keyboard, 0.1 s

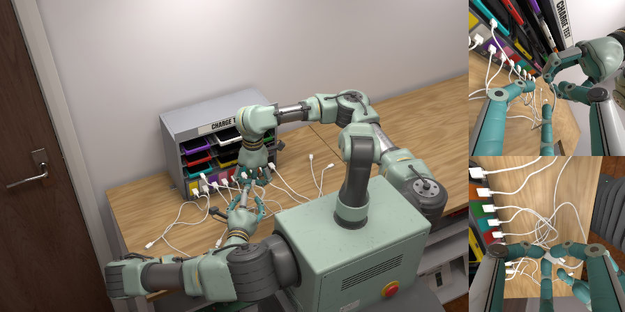R 20 1105 1141, 0 100 0, -14 0 -99, 12, tips 0 -14 131, 13 7 132, -11 5 132. L 2 1101 1082, 18 1 98, 1 -100 1, 44, tips 0 30 146, 26 -15 147, -26 -15 147. Base. Camera 1253, -2 66 75, 100 3 0

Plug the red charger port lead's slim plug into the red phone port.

R> x11
